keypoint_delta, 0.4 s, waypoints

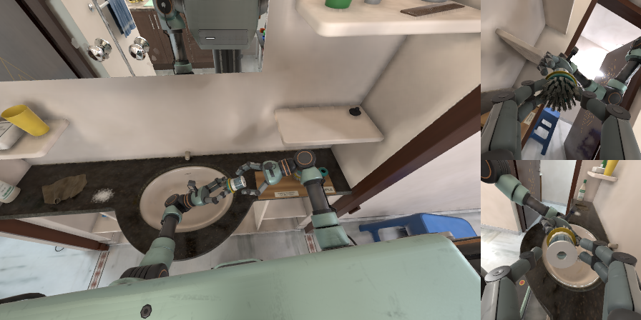R 10 568 300, -91 38 -15, -24 -20 95, 57, tips 0 -38 145, 12 37 147, -12 37 146. L -53 594 290, 91 -37 16, 0 -41 -91, 39, tips 0 28 145, 12 -28 146, -12 -27 146. Base. Camera 1604, 0 82 58, 100 0 0

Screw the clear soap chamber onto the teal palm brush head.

R500500500515551539485450462t500500500i500500500m500500500 L500497502487487538513518459t500477492i500519494m500519494 B500500500
